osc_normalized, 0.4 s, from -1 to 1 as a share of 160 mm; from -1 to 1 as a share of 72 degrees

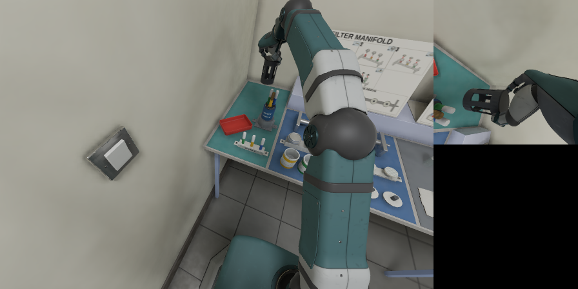R 725 299 313, 50 -27 -82, 46 89 -1, 34, tips 15 13 124, 15 80 126, 6 45 63. Base. Camera 9 205 616, 57 27 -78, 43 -90 0

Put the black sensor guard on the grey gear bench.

[0.188, 0.283, -0.445, 0.001, -0.001, 0.025, 0.60, 0.000, 0.000, 0.000, 0.000, 0.000, 0.000, 0.000, 0.000, 0.000, 0.000, 0.000, 0.000]
